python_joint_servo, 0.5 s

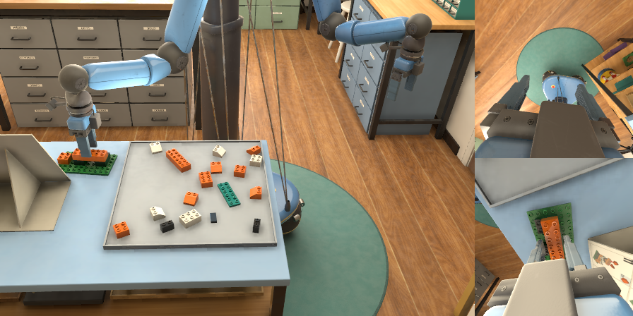R joints 89 19 85 0 -103 -132, 91 -685 921, 0 0 -100, 69 -73 1, 39. L joints 0 21 92 0 -113 0, 551 217 984, 0 0 -100, 0 -100 0, 94. Torso joints 770. Base. Camera 1158 -1092 1698, -58 55 -60, 67 74 2
right.servo_j([1.548, 0.324, 1.475, 0.003, -1.794, -2.305])
right.gripper.move(0.039)
left.servo_j([0.003, 0.367, 1.611, 0.000, -1.978, -0.003])
left.gripper.move(0.094)
torso.move(0.770)
base.move(0.000, 0.000, 0.000)

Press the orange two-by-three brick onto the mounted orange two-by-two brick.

right.servo_j([1.398, 0.235, 1.693, 0.000, -1.926, -1.911])
right.gripper.move(0.047)
left.servo_j([0.003, 0.366, 1.612, 0.000, -1.978, -0.003])
